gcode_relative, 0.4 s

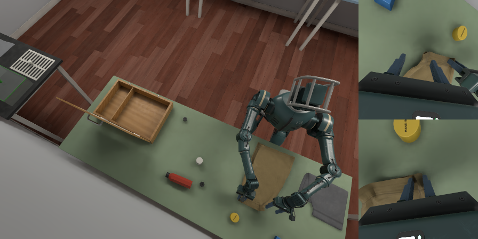R 707 -75 819, 40 6 -91, 1 -100 -7, 24. L 687 110 883, 42 -21 -89, 1 -97 23, 64. Base. Camera 906 -432 2235, -36 -19 -91, -44 90 -1

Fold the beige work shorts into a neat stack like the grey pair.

T1 G91 G1 X0.0 Y0.2 Z0.1 A0.1 B-0.1 C0.1 S12.2
